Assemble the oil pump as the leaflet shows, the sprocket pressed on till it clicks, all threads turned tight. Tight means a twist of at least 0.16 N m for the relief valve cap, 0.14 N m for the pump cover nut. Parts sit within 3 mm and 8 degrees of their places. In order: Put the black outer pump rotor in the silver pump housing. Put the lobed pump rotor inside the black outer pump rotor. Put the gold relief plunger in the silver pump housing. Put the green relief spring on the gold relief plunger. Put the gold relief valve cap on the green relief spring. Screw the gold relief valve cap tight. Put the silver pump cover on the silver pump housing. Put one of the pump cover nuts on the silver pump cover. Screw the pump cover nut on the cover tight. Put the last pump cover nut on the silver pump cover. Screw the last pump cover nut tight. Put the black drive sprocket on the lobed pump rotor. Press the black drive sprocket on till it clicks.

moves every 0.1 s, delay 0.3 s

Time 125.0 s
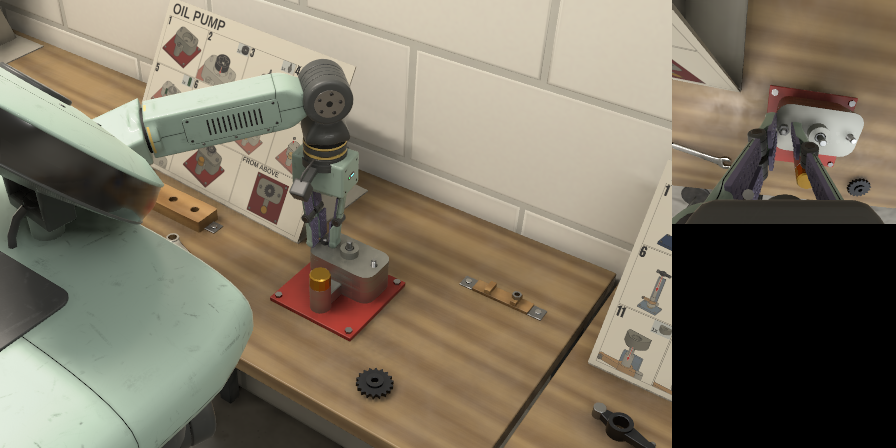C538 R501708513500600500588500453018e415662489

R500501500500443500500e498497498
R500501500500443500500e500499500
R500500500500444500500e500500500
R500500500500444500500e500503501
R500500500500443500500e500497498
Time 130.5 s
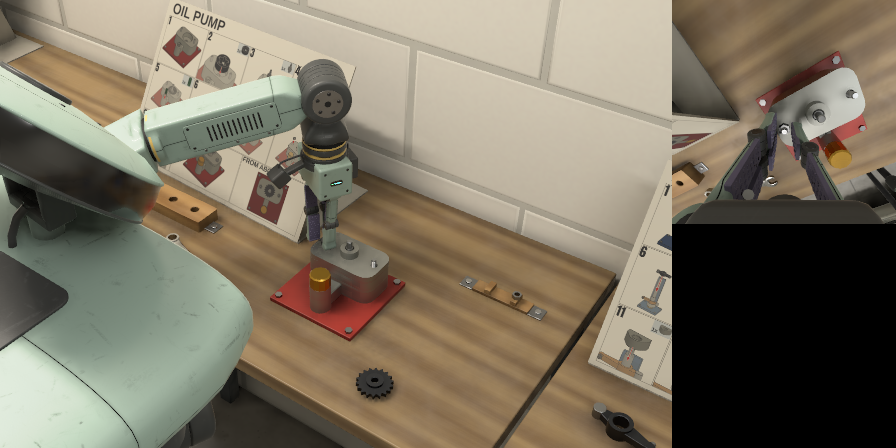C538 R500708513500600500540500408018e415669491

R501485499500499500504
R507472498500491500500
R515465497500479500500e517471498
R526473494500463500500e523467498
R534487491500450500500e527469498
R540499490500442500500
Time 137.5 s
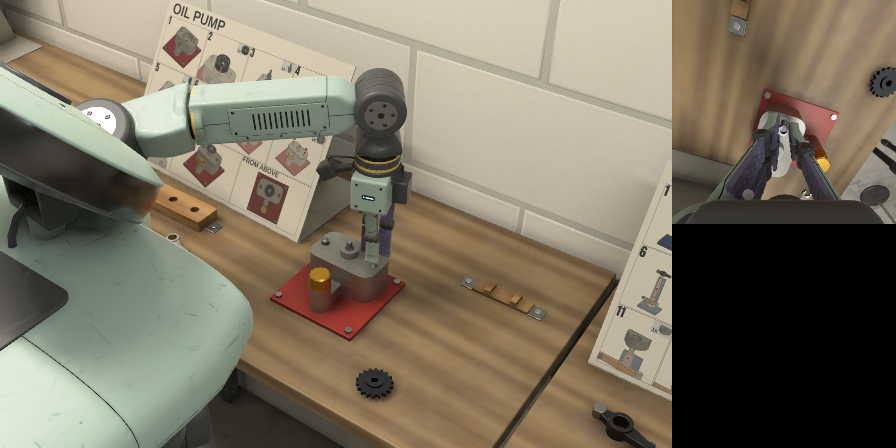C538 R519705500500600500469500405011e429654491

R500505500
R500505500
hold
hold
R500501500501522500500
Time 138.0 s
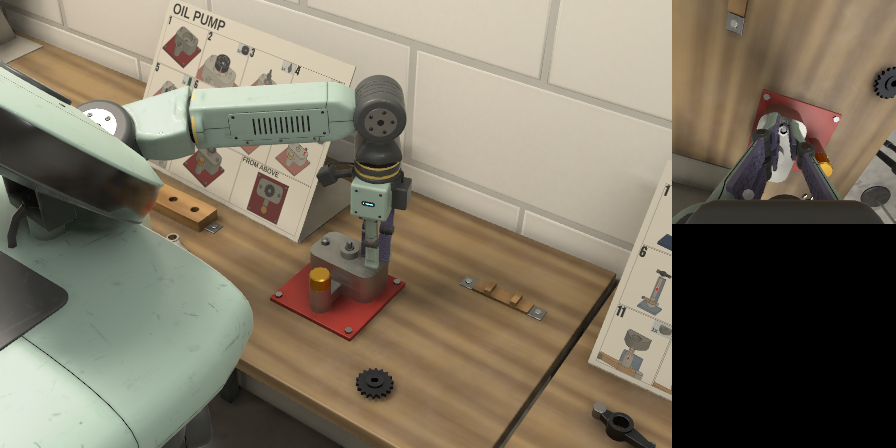C538 R519707499500600500469500405011e429655492

R500501500501546500500
R500501500500558500500
R500501501500558500500e502524509
R500501501500560500500
R500501501500559500500e500508503
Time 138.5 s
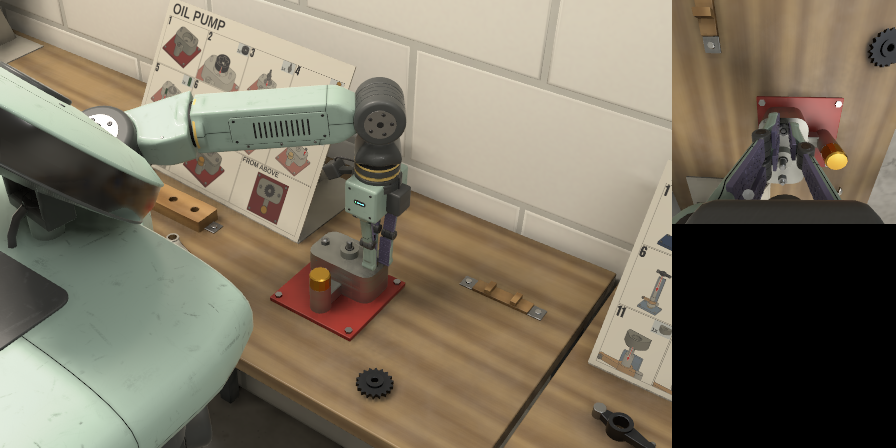C538 R519708499500600500442500419011e429658493

R500501501500559500500
R500501501500558500500e498498499
R500501501500559500500e499499499
R500501500500560500500e500501500
R500501500500560500500e500500500
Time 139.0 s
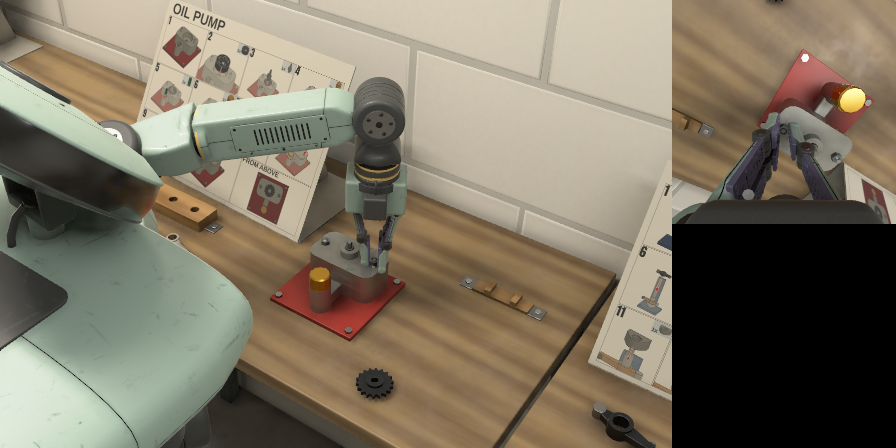C538 R518708500500600500402500518011e430665496

R500501500500559500500
R500501500500559500500e500497499
R500500500500558500500
R500500500500559500500e500497499
R500500500500558500500e500500500
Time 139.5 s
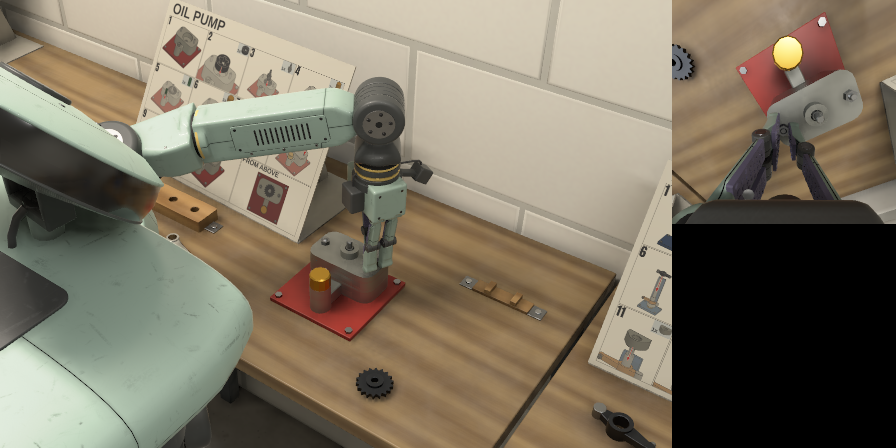C538 R519708500500600500458500591011e430666496

R500500500500559500500e500500500
R500500500500558500500e500497499
R500500500500559500500
R500500500500559500500e499497499
R500500500500559500500
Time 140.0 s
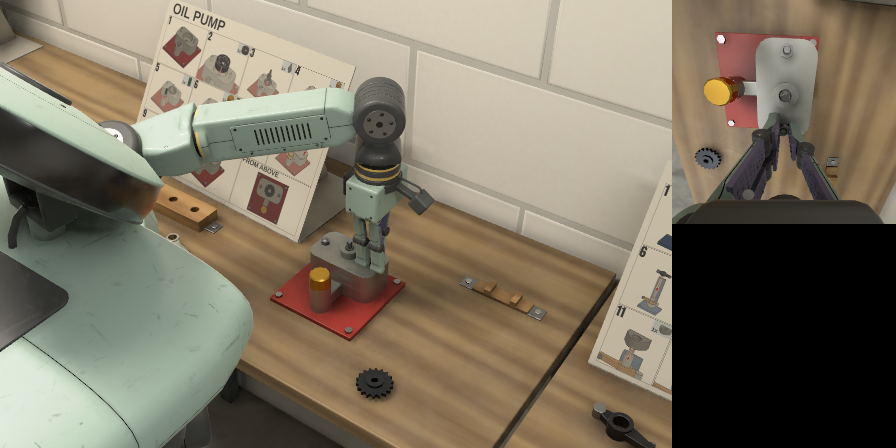C538 R519708500500600500564500576011e430665496

R500500500501558500500e499498499
R500500500500558500500e500500500
R500500500500558500500e500500500
R500500500500558500500e499497499
R500500500500559500500
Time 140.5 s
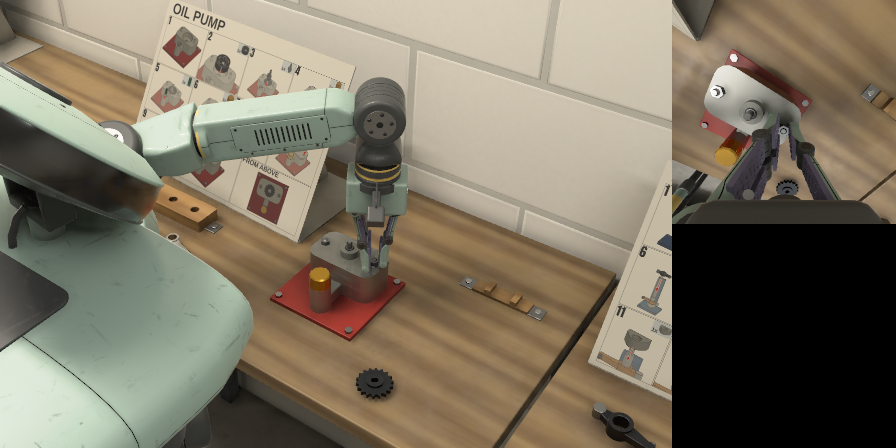C538 R519708499500600500598500482011e430665496

R500500500500558500500
R500500500500555500500
R500500500500535500500
R500500500500514500510
R500500500500502500507
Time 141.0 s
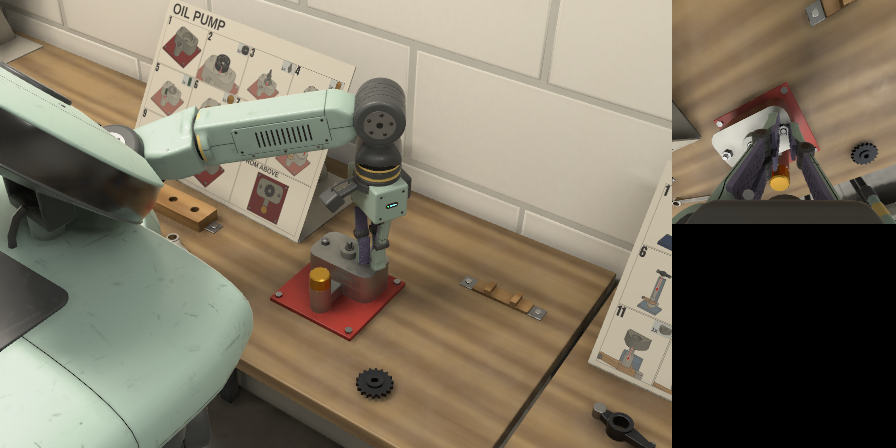C538 R519708499500600500535500406011e431667496

hold
hold
R500500500500496500500
R500499500500477500500e497490497
R500498501500455500500
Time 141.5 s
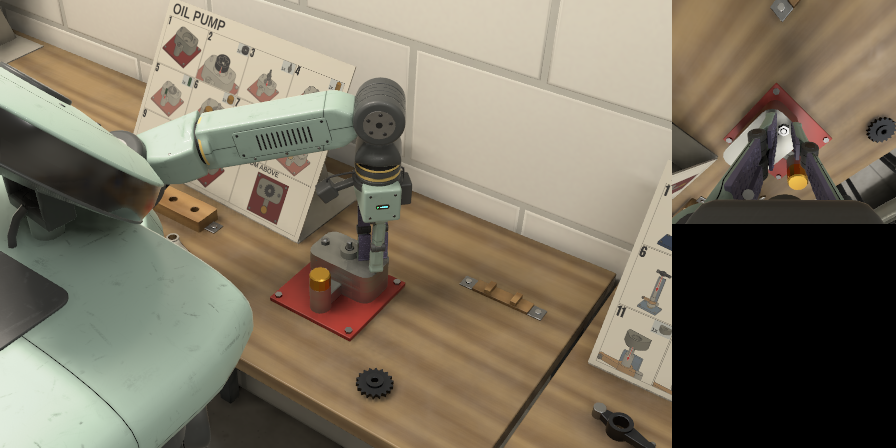C538 R519708499500600500514500401018e432670497

R500497501500442500500
R500499500500441500500
R500500500500440500500
R500500500500440499500e496477490
R500500500500439499500
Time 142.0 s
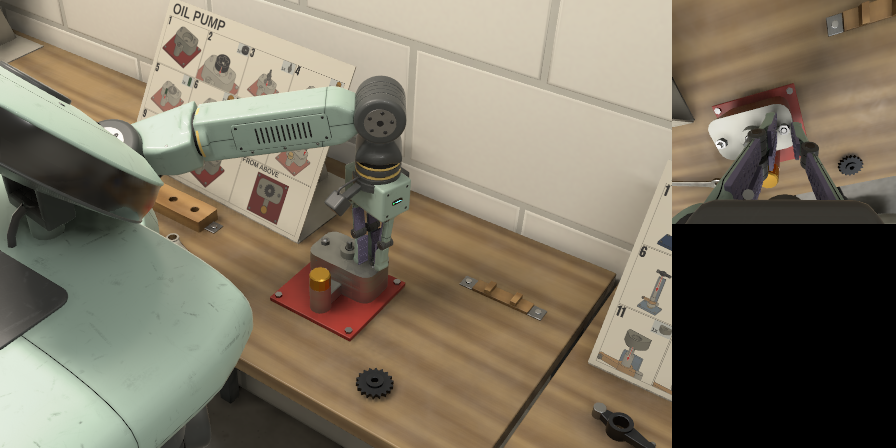C538 R519707500500600500570500428018e431665496

R499500500500441500500e499492496
R500500500500440500500e500498499
R500500500500441500500e500504502
R500499500500440500500e500498499
R500500500500441500500e500502501
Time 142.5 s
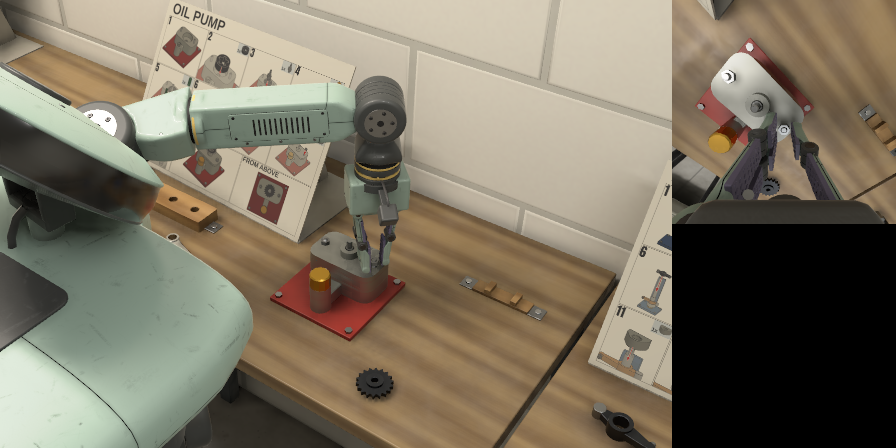C538 R519707499500600500599500516018e429655492

R500500500500440500500e499498499
R500500500500440500500e499502501
R500500500500441500500e500503501
R500500500500440500500e499503501
R500500500500441500500e500500500
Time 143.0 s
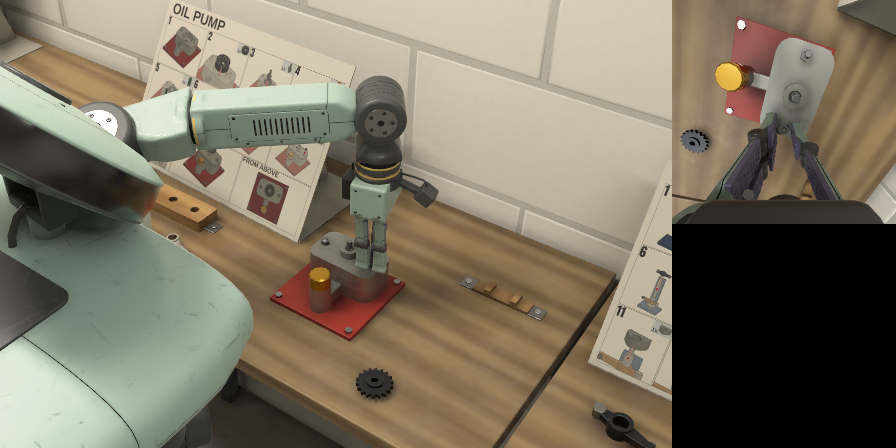C538 R519707499500600500535500594018e429656492

R500500500500440500500e500500500
R500500500500441500500e500501500
R500500500500440500500e500500500
R500500500500440500500e500500500
R500500500500441500500e500500500
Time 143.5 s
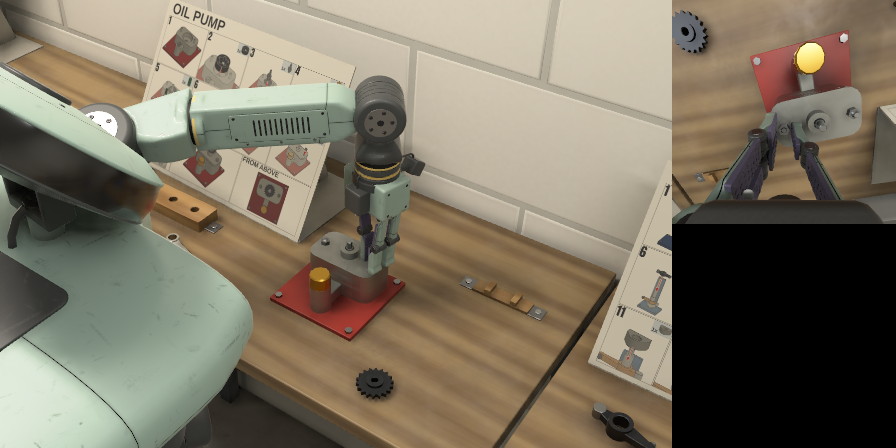C538 R519707499500600500436500576018e429656492

R500500500500441500500e500500500
R500500500500443500500e500501501
R500500500500454500500
R500500500500470500482
R500500500500485500500
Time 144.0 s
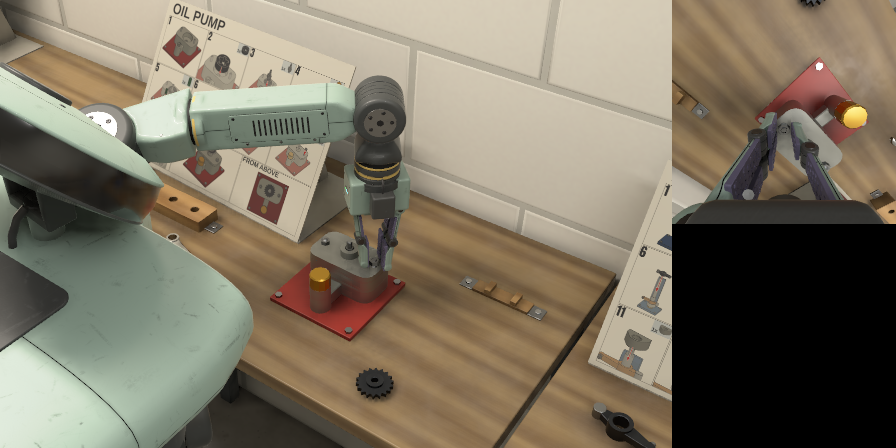C538 R519707500500600500402500482018e429657492

R499500500500495500500
hold
R500500500
hold
hold
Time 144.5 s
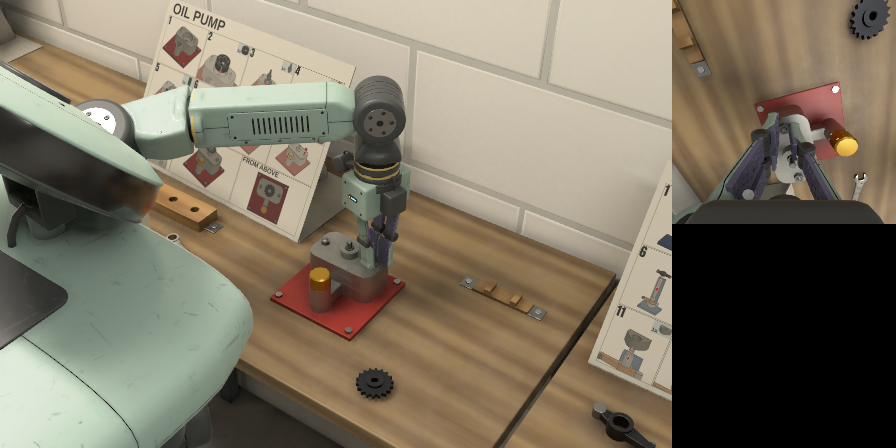C538 R519707499500600500422500438012e429654491

hold
hold
hold
R500500500500524500500
R500500501500548500500e502521509
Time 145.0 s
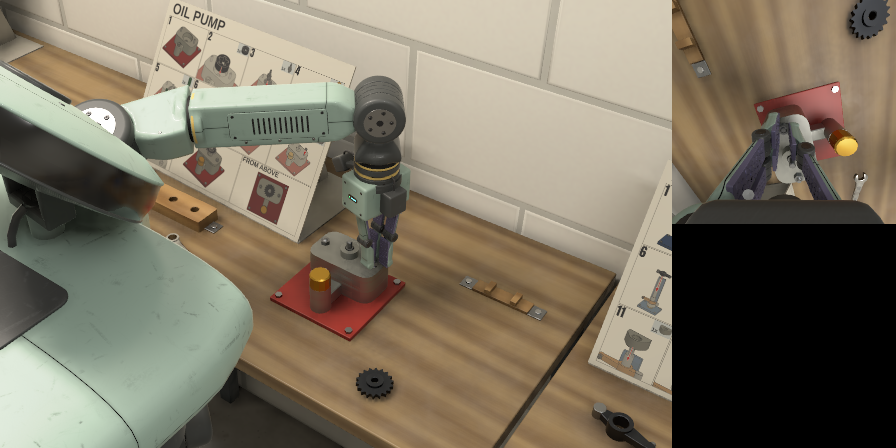C538 R518707499500600500422500438011e429654491

R500500501500561500500
R500500501500561500500
R500500500501561500500
R500500500500561500500e501506502
R500500500500561500500e501500500
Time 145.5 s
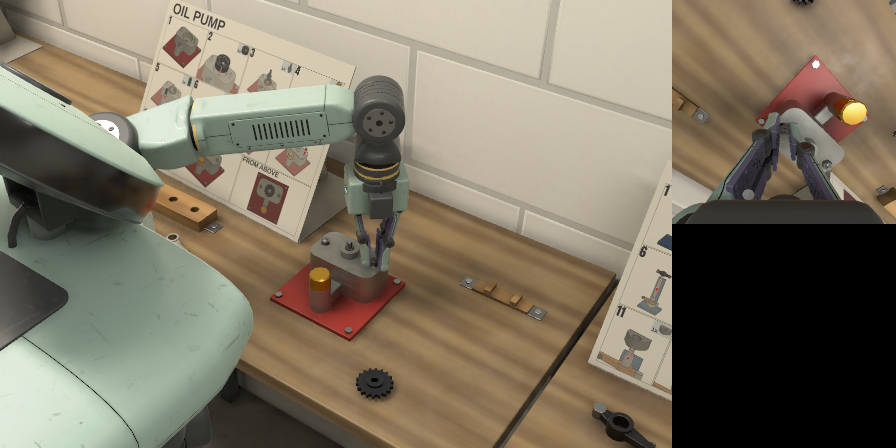C538 R518707499500600500401500488011e429661494

R500500500500561500500e499495498
R500500500500562500500
R500500500500561500500e501499500
R500500500500562500500e501502501
R500500500500561500500e500497499
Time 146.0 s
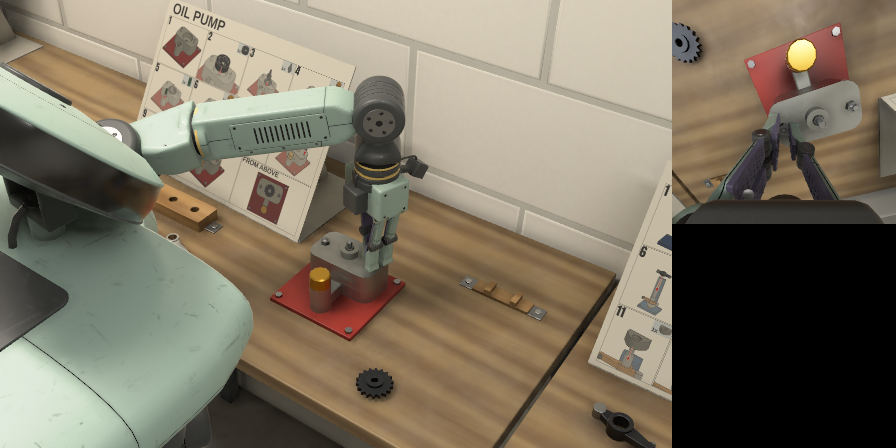C538 R519707500500600500452500588011e430664495

R500500500500561500500e500500500
R500500500500561500500e500500500
R500500500500562500500e500499500
R500500500500562500500
R500500500500561500500e500500500
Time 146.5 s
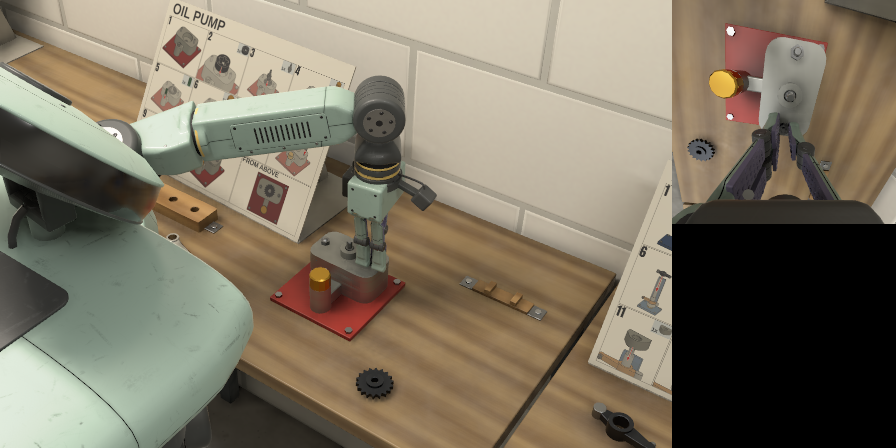C538 R519707500500600500555500583011e430665495

R500500500500561500500e500501500
R500500500501561500500e499495498
R500500500500563500500e499500500
R500500500500562500500e497495498
R500500500500562500500e499500500
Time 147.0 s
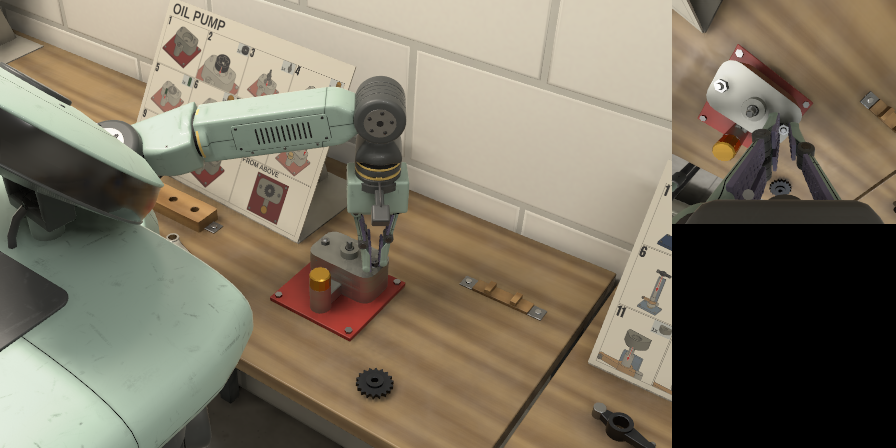C538 R519707499500600500600500501011e431665496

R500500500500562500500
R500500500500558500500
R500500500500536500500
R500500500500515500510
R500500500500503500507
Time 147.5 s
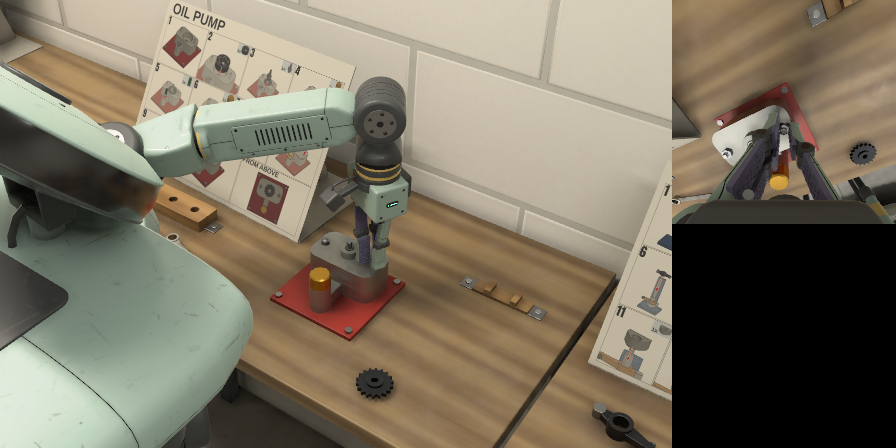C538 R519708499500600500545500411011e431666496

hold
R500500500
R500500500500496500500
R500500500500476500500
R500500501500455500500
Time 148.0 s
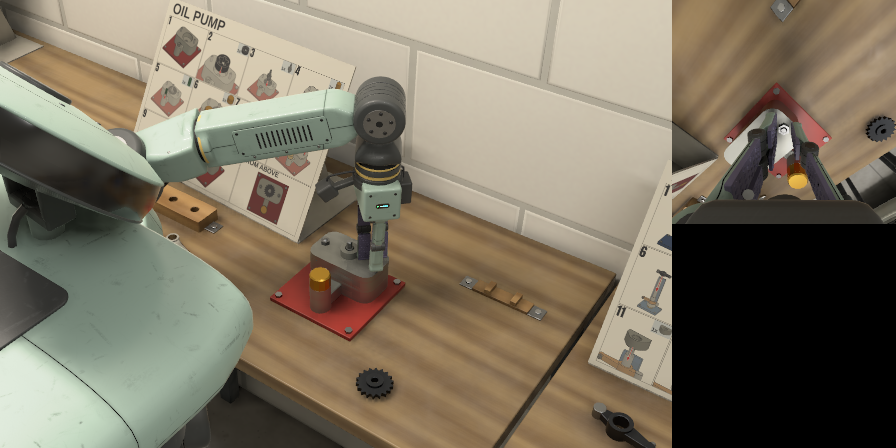C538 R519708499500600500514500401018e431669497

R500500501500443500500e495478492
R500500500500441499500
R500500500500441500500
R500500500500439500500
R500500500500439500500e498486494
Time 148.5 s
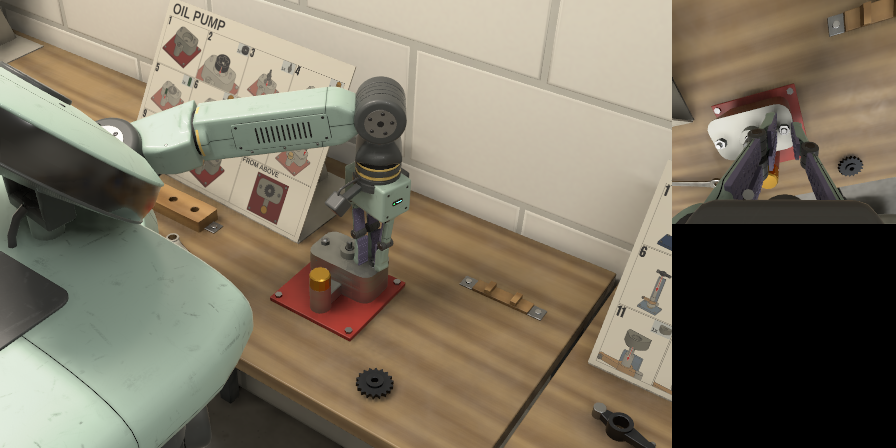C538 R519708500500600500569500428018e430664495

R499499500500441499500e498495497
R500500500500441499500e499504501
R500500500500441500500e500502501
R500500500500440500500e501503502
R500500500500441500500e500498499
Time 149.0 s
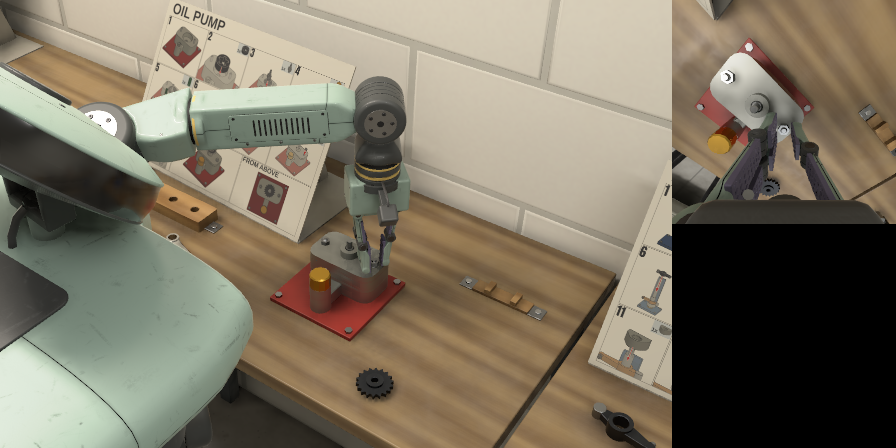C538 R519707500500600500597500526018e429656492

R500500500500440500500e500497499
R500500500500441500500e500497499
R500500500500440500500e500504502
R500501500500441500500e500501500
R500500500500440500500e500498499
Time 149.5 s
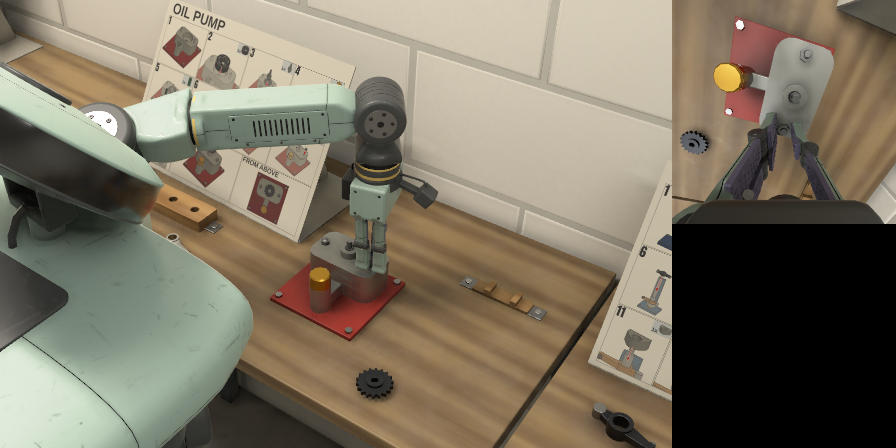C538 R519707500500600500525500597018e429656492

R500499500500439500500e499498499
R500500500500440500500e500504502
R500500500500440500500e499501500
R500500500500441500500e500502501
R500500500500440500500e499498499
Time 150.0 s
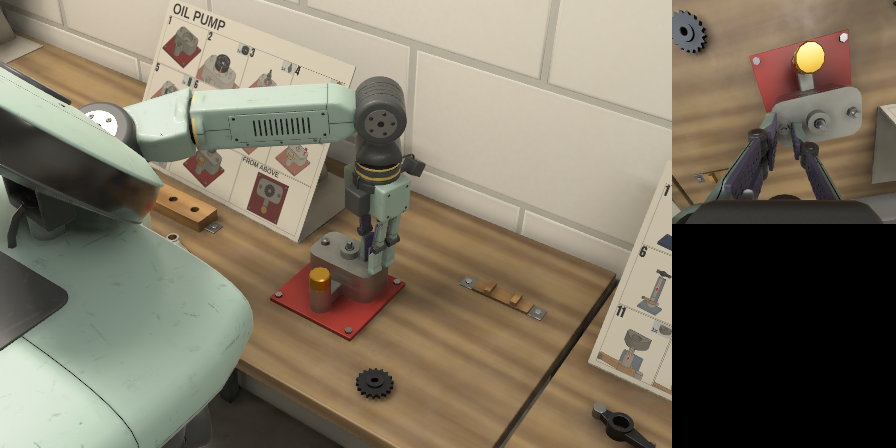C538 R519708500500600500427500569018e429656492

R500500500500440500500e500497499
R500500500500442500500e500498499
R500500500500455500500
R500500500500470500482
R499500500500485500500
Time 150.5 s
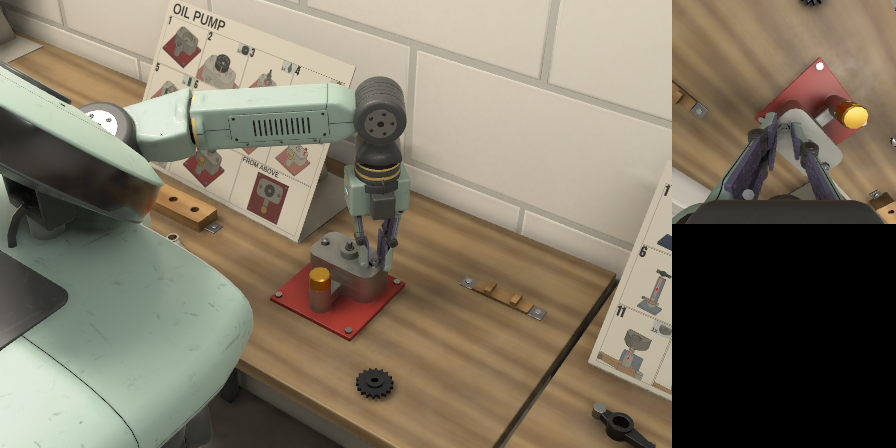C538 R519708500500600500404500471018e429656492

hold
R500500500
hold
hold
hold
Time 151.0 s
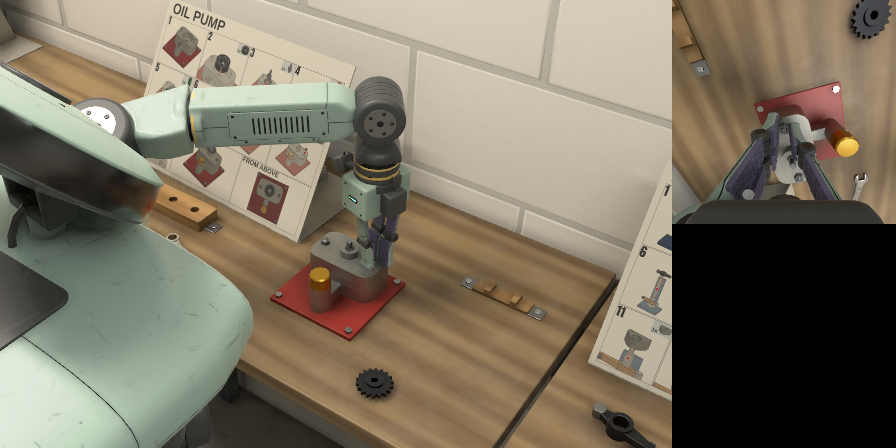C538 R519708500500600500422500438013e429654491

hold
hold
hold
R500500500500524500500e501512505
R500500501500548500500
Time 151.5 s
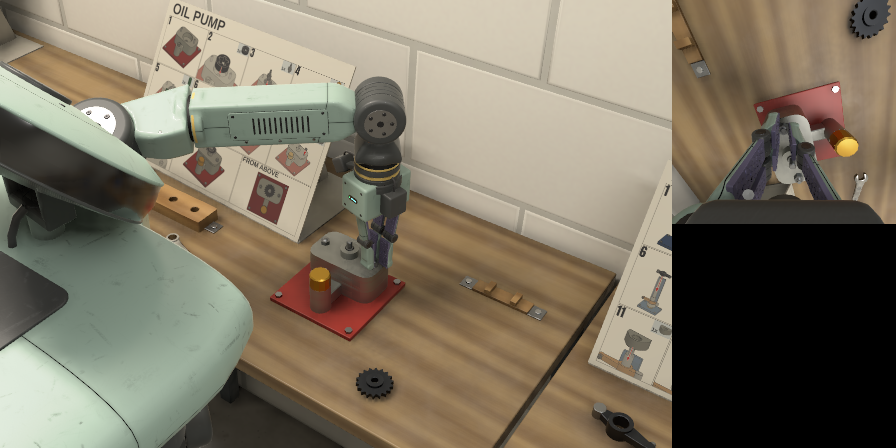C538 R518708499500600500421500438011e429654491

R500500501500561500500
R500500501500561500500
R500500500500561500500
R500500500500561500500e501510504
R500500500500563500500e501505502
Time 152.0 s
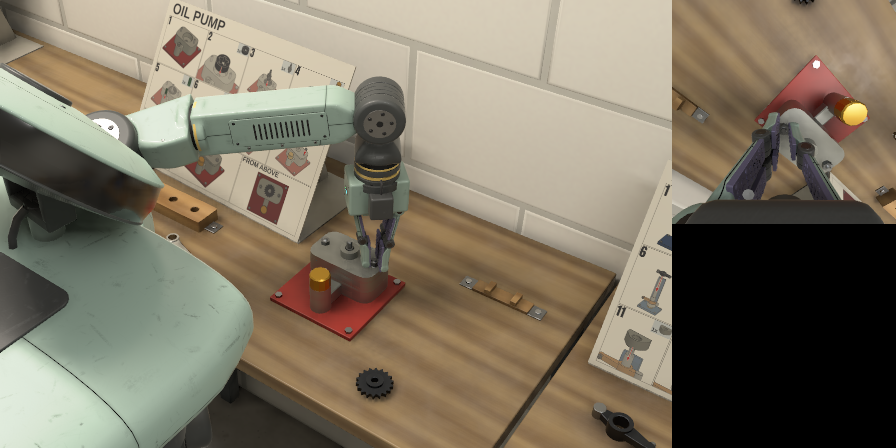C538 R518708499500600500400500498011e429660494

R500500500500562500500e500499500
R500500500500561500500e500500500
R500500500500561500500e499497499
R500500500500561500500e500498499
R500500500500562500500e500501500
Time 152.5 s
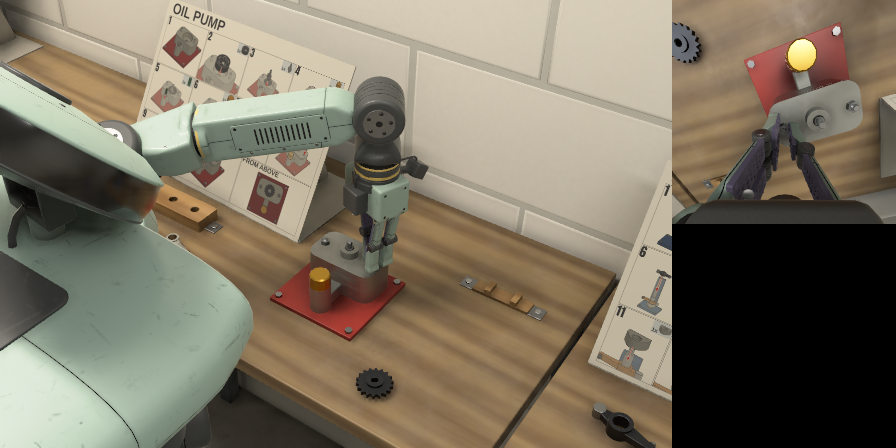C538 R519708500500600500453500588011e430665496

R500500500500561500500e500500500
R500500500500561500500
R500500500500563500500e499497499
R500500500500562500500
R500500500500562500500e499497499
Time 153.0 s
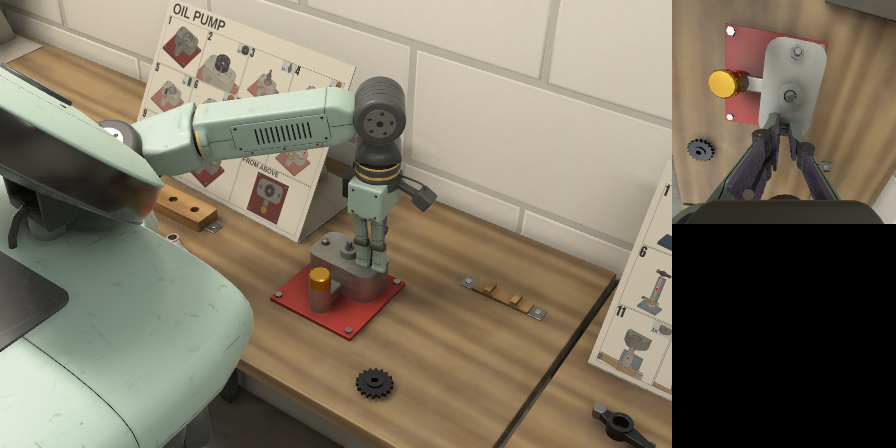C538 R519708500500600500555500583011e430665495

R500500500500562500500e499500500
R500500500500562500500e499498499
R500500500500561500500e499500500
R500500500500561500500e500503501
R500500500500562500500e499500500
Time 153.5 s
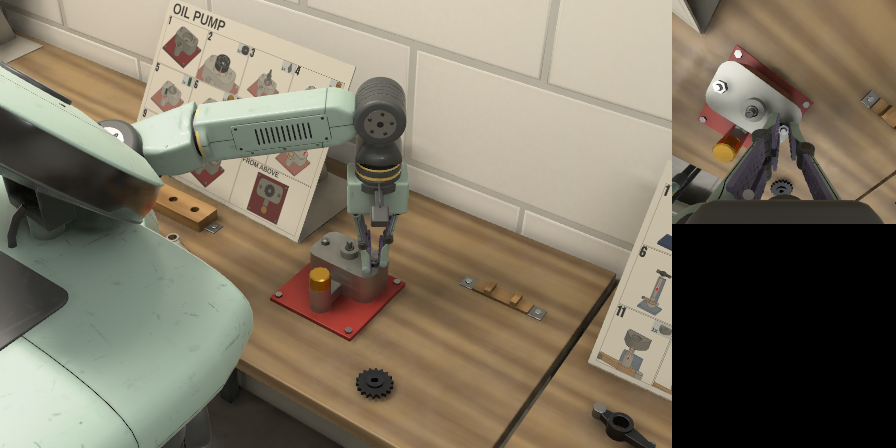C538 R519708499500600500599500489011e430665496

R500500500500563500500e500504501
R500500500500558500500
R500500500500538500500
R500500500500514500510
R500500500500502500507
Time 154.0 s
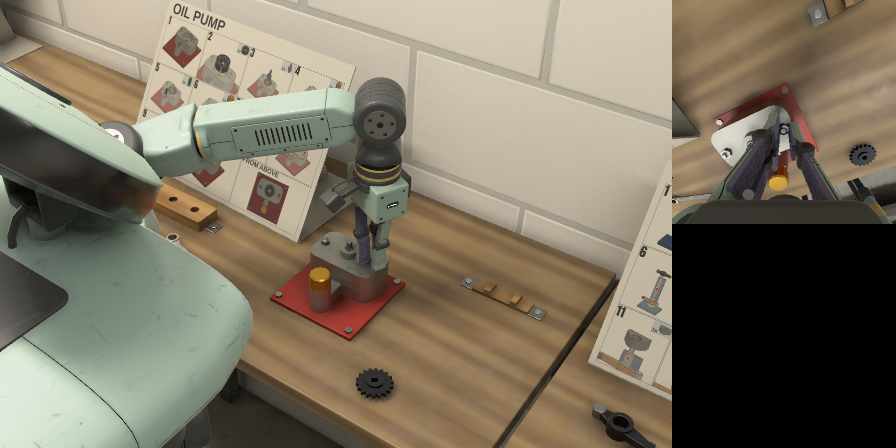C538 R519708499500600500536500407011e431666496

R500500500
hold
R500500500500496500500
R500500500500477500500
R500500501500455500500
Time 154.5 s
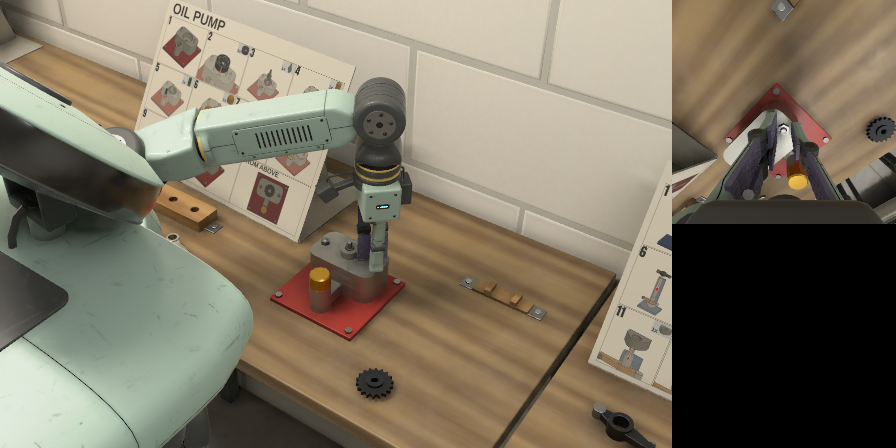C538 R519708499500600500515500401018e431668497

R500500501500443500500e496480493
R500500500500441500500
R500500500500441500500
R500500500500441499500
R500500500500440499500e498491496
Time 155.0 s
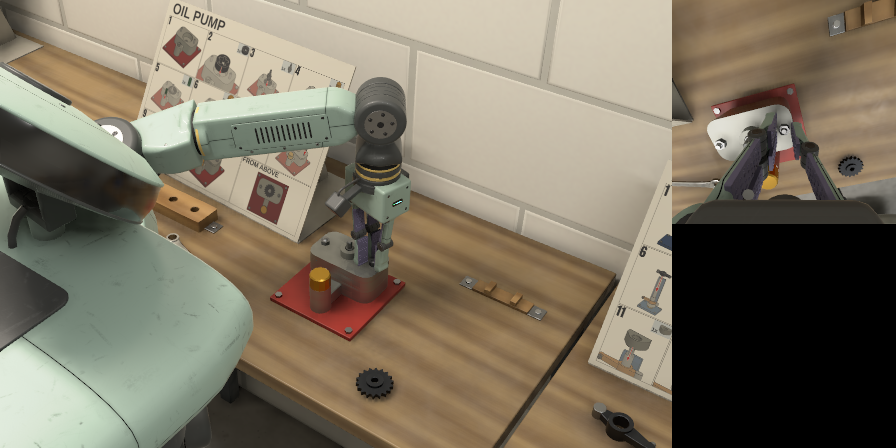C538 R519708500500600500570500429018e430664495

R499499500500439500500e499494497
R500500500500440500500e500502501
R500500500500440500500e500498499
R500500500500442500500e500503501
R500500500500440500500e500498499
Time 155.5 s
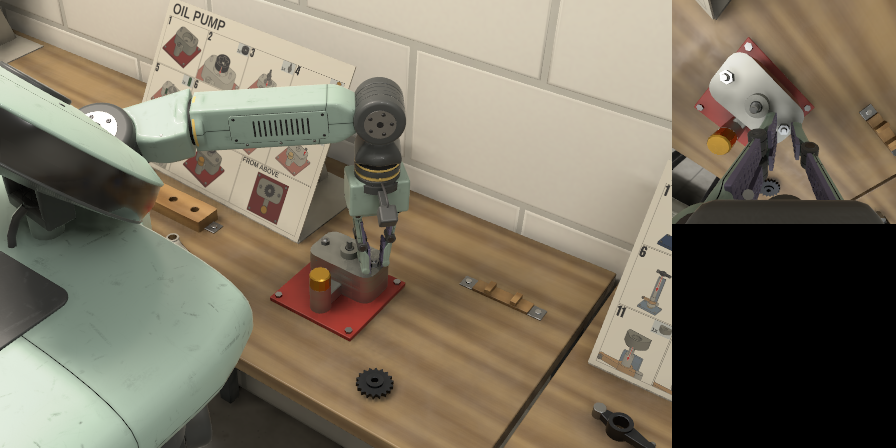C538 R519708500500600500596500527018e429656492

R500500500500440500500e500503501
R500499500500441500500e500497499
R500500500500441500500e500503501
R500500500500440500500e500498499
R500501500500441500500e500503501
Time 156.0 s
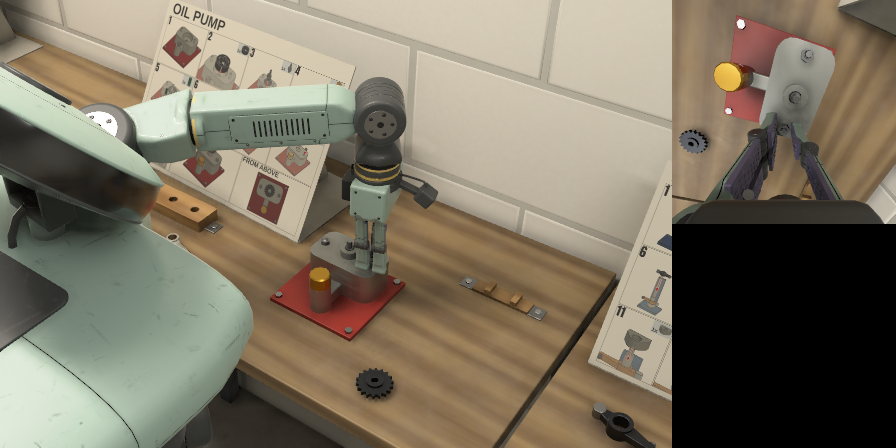C538 R519708500500600500525500597018e429657492

R500500500500441500500e500497499
R500500500500440500500e500504502
R500499500500440500500
R500500500500440500500e500502501
R500500500500439500500e500497499
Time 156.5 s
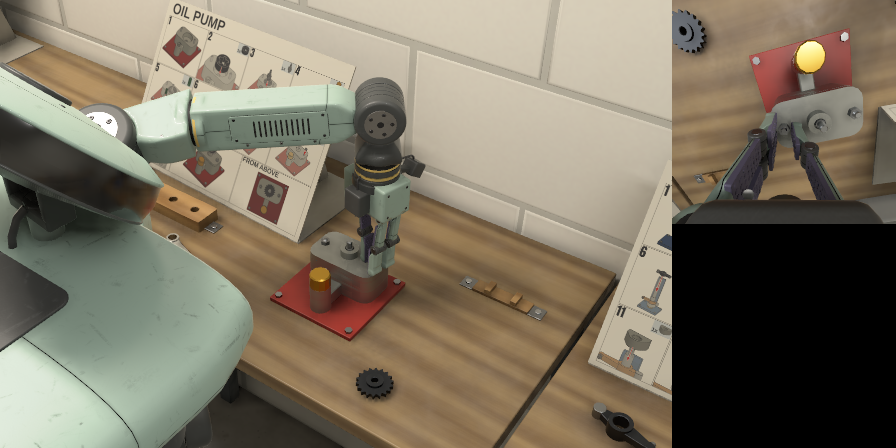C538 R519708500500600500428500569018e429657492

R500501500500440500500e500502501
R500500500500442500500e500496498
R500500499500455500500
R499500500500470500482e500500500
R499500500500485500500
